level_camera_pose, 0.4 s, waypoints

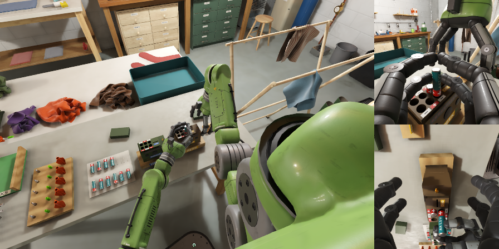R 62 626 502, -19 98 -8, 39 0 -92, 100, tips 18 -58 147, 18 58 147, -18 58 146, -18 -58 146. L -7 598 458, 42 -7 90, 91 5 -42, 0, tips 18 8 145, 18 -6 144, -18 -13 146, -18 13 146. Base. Camera 1621, 0 78 62, 100 0 0
R516657375481598492539500408100t500500500i500500500m500500500r500500500 L498649364542493590591505458000t500500500i500500500m500500500r500500500 B500500500

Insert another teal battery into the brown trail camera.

R516657376481598492539500408100i500499500m500501500 L498650364542493590591505458000t500499500i500501500m500507497r500493498
